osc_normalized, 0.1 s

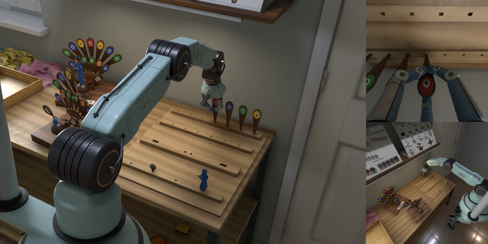R 757 22 99, 31 0 -95, 47 87 15, 5, tips 0 -8 147, 8 4 147, -13 7 147. Base. Camera -489 -472 919, 74 38 -56, 47 -88 3

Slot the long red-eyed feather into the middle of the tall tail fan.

[0.000, 0.000, 0.000, 0.000, 0.000, 0.000, 1.00, 0.000, 0.026, -0.015, -0.005, 0.000, -0.018, 0.035, -0.015, -0.015, 0.000, 0.000, 0.000]
